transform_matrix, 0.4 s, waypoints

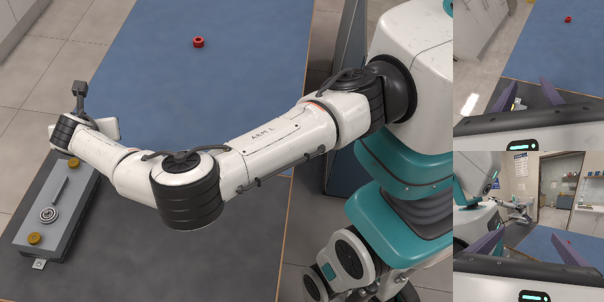R 275 -197 428, 16 97 -19, 97 -19 -16, 128. L 436 599 117, 66 -21 -73, -30 -95 0, 62. Base. Camera -312 654 883, 57 -29 -77, -46 -89 0
right matrix: 0.194 0.968 0.157 0.275 0.160 -0.189 0.969 -0.197 0.968 -0.163 -0.192 0.428; gripper: 0.128
left matrix: 0.693 -0.299 0.655 0.436 -0.218 -0.954 -0.206 0.599 0.687 0.000 -0.727 0.117; gripper: 0.062
base: 0.000 0.000 0.000

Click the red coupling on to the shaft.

left matrix: 0.670 -0.382 0.637 0.533 -0.277 -0.924 -0.263 0.481 0.689 0.000 -0.725 0.115
